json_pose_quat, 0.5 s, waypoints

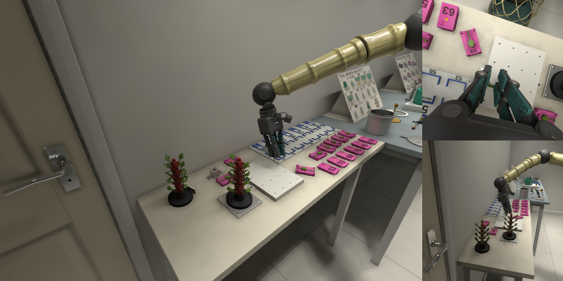R 795 -123 88, -34 1 -94, 6 100 -1, 17. Camera 400 473 506, 72 -52 -46, -61 -79 -7
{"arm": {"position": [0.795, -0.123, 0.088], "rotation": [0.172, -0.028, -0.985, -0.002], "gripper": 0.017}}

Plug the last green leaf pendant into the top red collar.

{"arm": {"position": [0.796, -0.107, 0.126], "rotation": [0.111, -0.383, -0.916, -0.040], "gripper": 0.000}}
